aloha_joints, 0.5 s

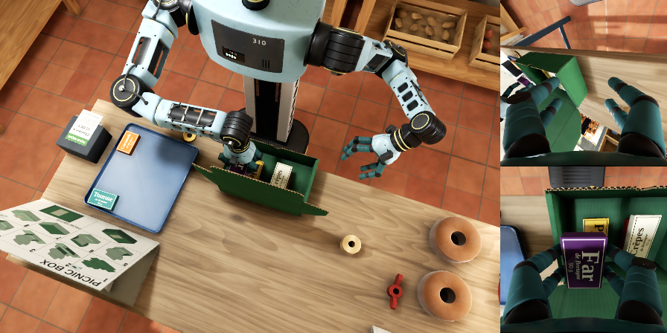R joints 77 7 -81 100 79 -100 1, 357 62 975, -1 -1 -100, -2 100 -1, 50, tips 18 -32 131, 19 34 131, -19 33 131, -19 -33 131. L joints -45 24 64 131 98 -101 -107, 247 378 969, 35 -57 -74, 25 82 -51, 67, tips 19 42 131, 19 -42 131, -19 -42 131, -19 42 131. Torso joints 720. Base. Camera 692 250 1960, -31 -15 -94, -35 94 -3
[-0.779, 0.423, 1.116, 2.291, 1.708, -1.757, -1.874, 0.60, 0.019, 0.042, 0.131, 0.019, -0.042, 0.131, -0.019, -0.042, 0.131, -0.019, 0.042, 0.131, 1.350, 0.115, -1.417, 1.752, 1.383, -1.741, 0.018, 0.45, 0.018, -0.032, 0.131, 0.019, 0.034, 0.131, -0.019, 0.033, 0.131, -0.019, -0.033, 0.131, 0.720, 0.000, 0.000, 0.000]

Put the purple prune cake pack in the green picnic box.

[-0.780, 0.421, 1.114, 2.290, 1.707, -1.756, -1.877, 0.61, 0.019, 0.042, 0.131, 0.019, -0.042, 0.131, -0.019, -0.043, 0.131, -0.019, 0.041, 0.131, 1.262, 0.041, -1.551, 1.636, 1.266, -1.594, -0.002, 0.31, 0.019, -0.023, 0.129, 0.019, 0.019, 0.128, -0.019, 0.018, 0.128, -0.019, -0.018, 0.128, 0.721, 0.000, 0.000, 0.000]
